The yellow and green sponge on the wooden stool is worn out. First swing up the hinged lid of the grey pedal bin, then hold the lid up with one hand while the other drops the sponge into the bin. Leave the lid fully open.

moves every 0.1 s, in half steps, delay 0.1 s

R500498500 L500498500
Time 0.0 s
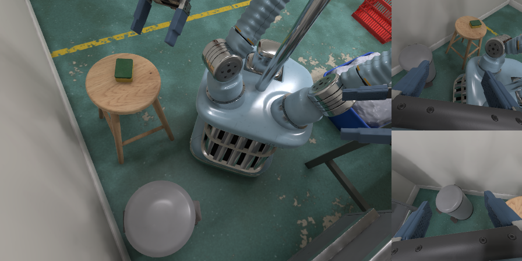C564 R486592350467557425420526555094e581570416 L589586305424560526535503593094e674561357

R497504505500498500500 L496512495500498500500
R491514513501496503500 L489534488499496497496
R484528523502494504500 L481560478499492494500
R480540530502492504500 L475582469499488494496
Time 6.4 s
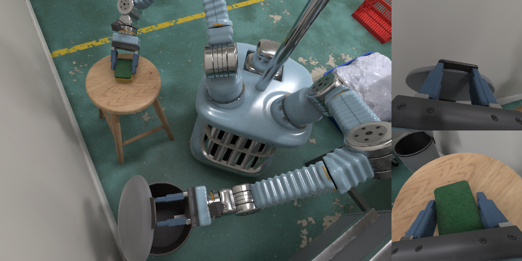C564 R451674390492557419401500510067e521598457 L492647259401506486486500599047e612595289

R502498501500500500497 L414456488497500515500
L423468489497500512500
R502496501500500500497 L433480491499498509500
L442488493500498507500
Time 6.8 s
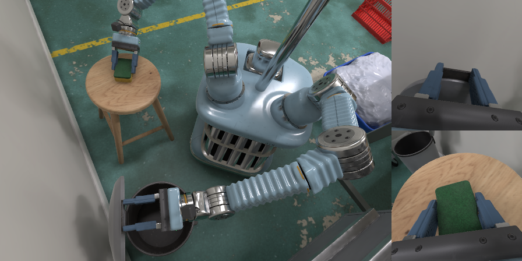C564 R451675390492557419401500510063e521598457 L474638256401496486486500599047e600603290

R502498501500500500497 L452494492
L460498492498500503500
R501498498500500500497 L469500496
L478500497500498500540
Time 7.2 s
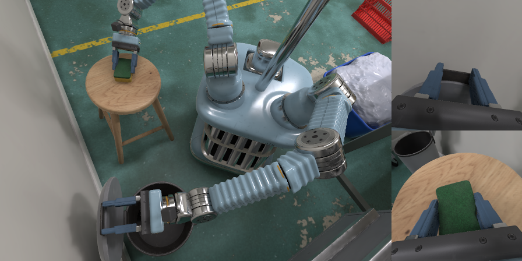C564 R451675391492557419401500510059e521598457 L464637255401493486486500599047e592611292

R502496501500500500497 L489498498500498500540
L497498498500500500537
R502498501499500502497
L502496501
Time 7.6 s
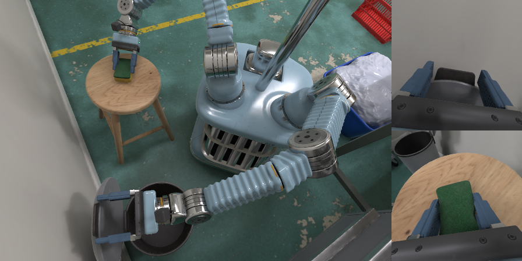C564 R451674390492557419401500510056e521598457 L462638254401493485485500599087e589614293

R500498500500500500497
hold
R502498501500500500497 L493496500
L484496499
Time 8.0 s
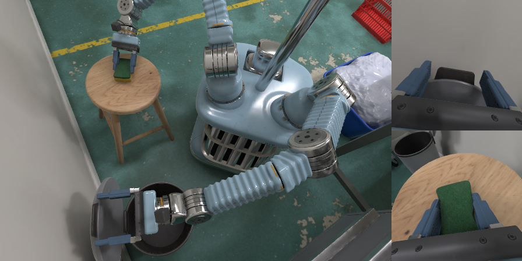C564 R451675390492557418401500510053e521598457 L462638254401493485485500599088e589614293

R502498501500500500497 L484496499
L491494499
hold
hold
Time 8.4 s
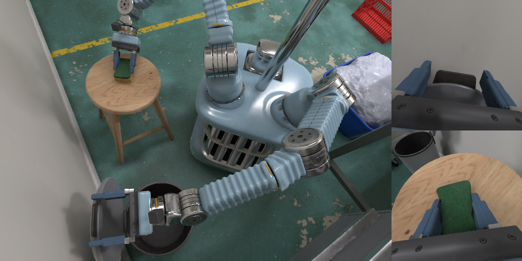C564 R451675391492557418401500510052e521598457 L459638254401493485485500599088e586616294

hold
L502496501500500500497
hold
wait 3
L502496501500500500497
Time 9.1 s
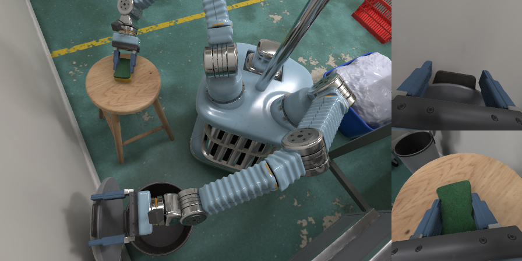C564 R451675391492557418401500510052e521598457 L459638254401493485485500599085e586616294

hold
L502496501499500502497
hold
L500496500500500500497
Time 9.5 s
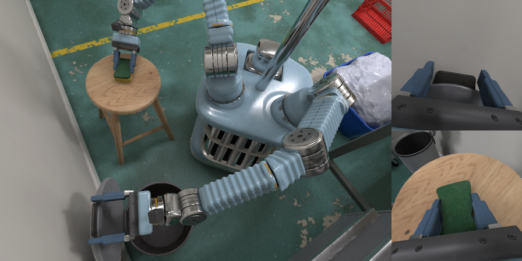C564 R451675391492557418401500510052e521598457 L459638254401493485485500599079e586617294

L502496501
L502496501500500500497
hold
L502496501500500500497
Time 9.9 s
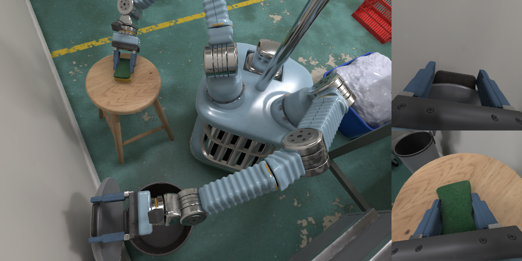C564 R451675391492557418401500510052e521598457 L459638254401493485485500599074e586617294

hold
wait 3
R502486489500498500500
R505474475500496500500
R512464446500492500497e492482487
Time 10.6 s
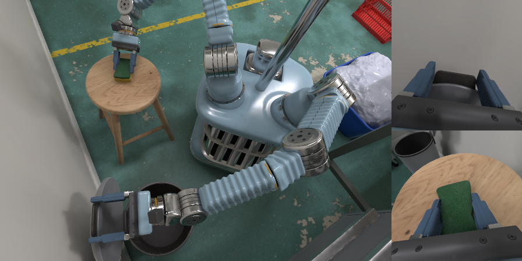C564 R451674390492557418400500510052e521597457 L459638254401493485485500599074e586617294

R520462420499490502500
R528468401497488501500
R533476394497488501497
R534486393497488501500
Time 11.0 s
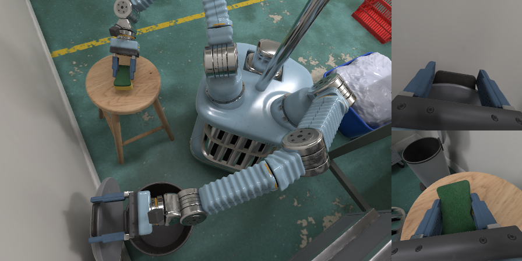C564 R455668375498557418400500503050e518593453 L459638254401493485485500599074e586616294

R535494394497490501500
R537500392499492502497
R535502394499492502500
R537506395498494499500
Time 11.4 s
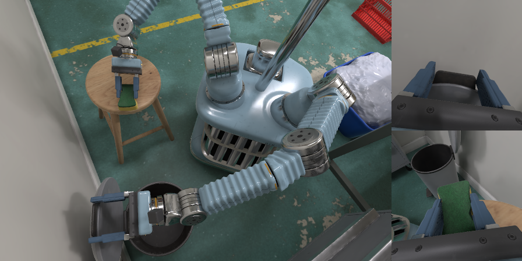C564 R462667352504556417400500496048e509591448 L459638254401493485485500599074e586616294

R538510393498496499500
R537512395499496502500
R537512395
R538516398
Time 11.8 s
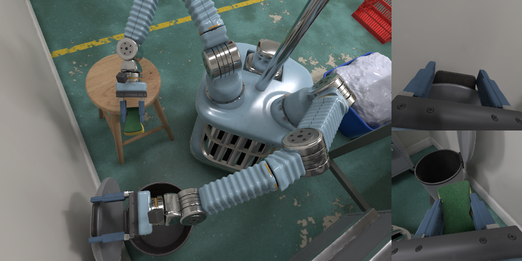C564 R469669330507556417400500491048e495592439 L459638254401493485485500599074e586616294

R538520398500500500500
R539522396
R536524396
R535526401499502502500
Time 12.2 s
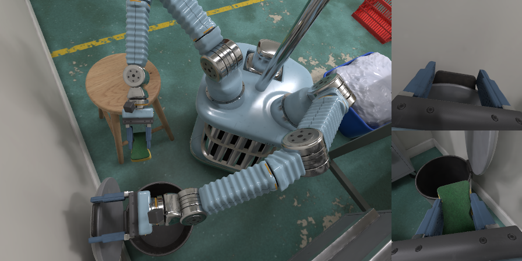C564 R477674308508556417400500491048e478598424 L458638254401493485485500599074e586616294

R538530398e433548395
R538532400500504500500e443550387
R538536400500504500500e452552386
R540542404500506500500
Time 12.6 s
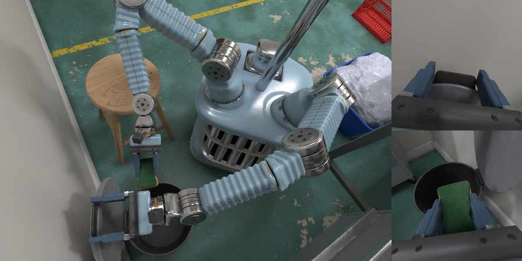C564 R484681287507555417400500492048e464607403 L459638254401493485485500599074e586616294

R538546408500506500500
R538550412500506500500
R536552418502506501500
R531548439
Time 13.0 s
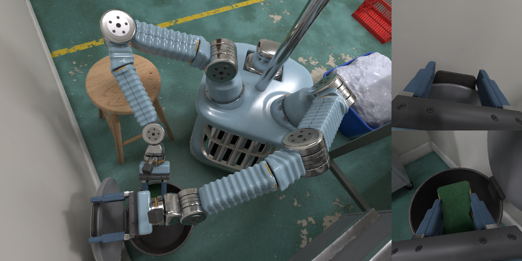C564 R492690268504555417400501495048e458621380 L459638254401493485485500599074e586616294

R523538458502504501500
R512520479
hold
hold
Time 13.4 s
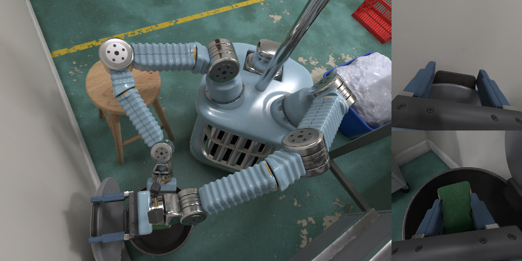C564 R497699258502556417400500498048e457632368 L459638254401493485485500599074e586616294

R502498501
hold
R502496501499500502540
hold
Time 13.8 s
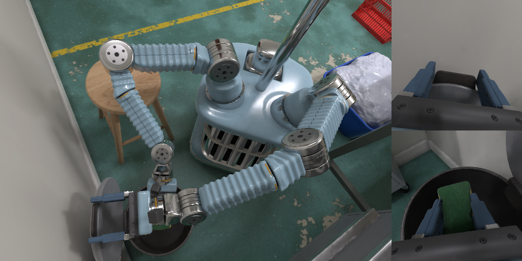C564 R497699258502556417400500498049e457632368 L458638254401493485485500599074e586616294

hold
hold
hold
hold
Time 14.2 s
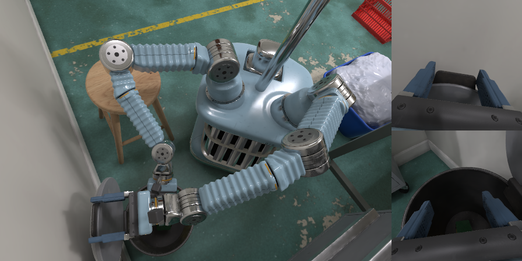C564 R497699258501556417400500498088e457632368 L458638254401493485485500599074e586616294

hold
hold
hold
hold
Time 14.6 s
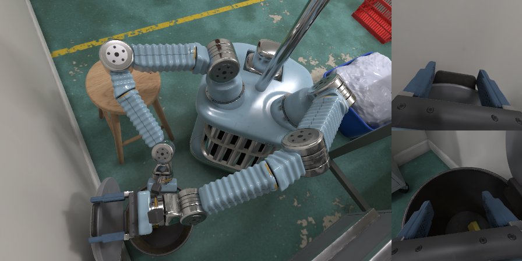C564 R497699258501556417400500498088e457632368 L458638254401493485485500599074e586616294

L502496501500500500520
hold
L502496501
hold
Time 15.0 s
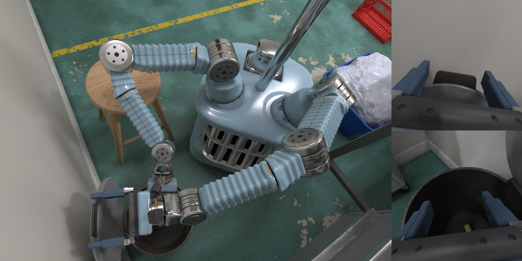C564 R497699258501556417400500498088e457632368 L458638254401494485485500599094e586616294

R501494503 L503496502
R499482512 L514496504
R499468526500500500504e500464522 L528496505
R498456549 L549496506
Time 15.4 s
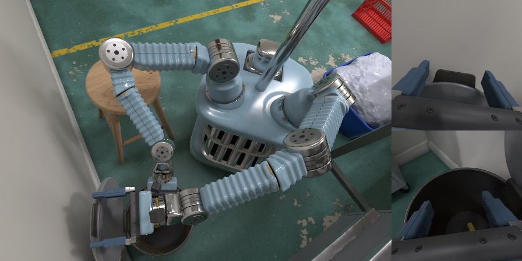C564 R497697260501556417400500498088e457631369 L460638254401493485485500599094e587615294

R496454570500500500505 L566496506
R495458583 L583490505e562446484
R497468583500500500506 L592482499e567444487
R497478568 L593472490
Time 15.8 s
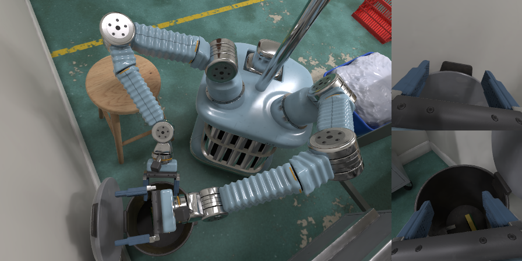C564 R496689274501556417400500498092e458621382 L474637255401493485485500599094e597606290

R498484549 L586464483
R499490526 L566466484
L545472487
L522482493
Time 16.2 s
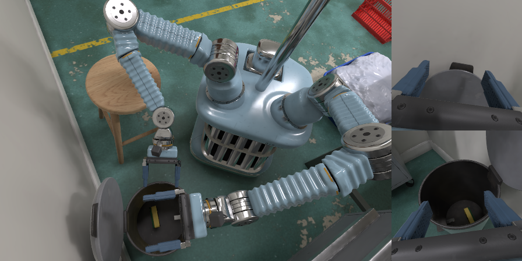C564 R496686283501556417400500498094e459616393 L490631252401494485485500599094e611596289

L508490498
hold
hold
hold
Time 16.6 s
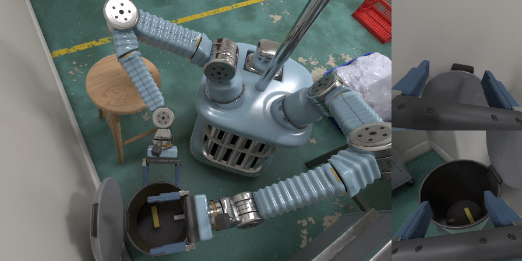C564 R496686283501556417400500498094e459616393 L492630251401494485485500599094e613594289

hold
hold
hold
hold
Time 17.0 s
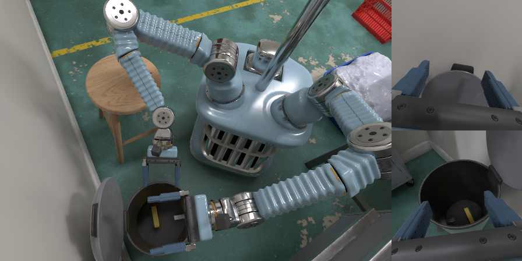C564 R496686283501556417400500498094e459616393 L492630251401493485485500599094e614594289

hold
hold
hold
hold
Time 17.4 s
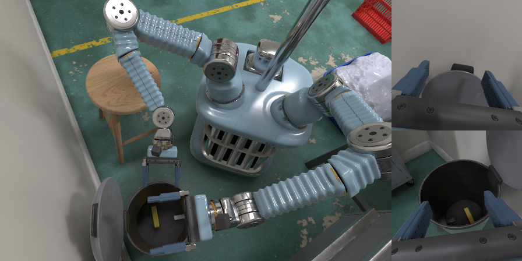C564 R496686283501556417400500498094e459616393 L492630251401493485485500599094e614594289

done
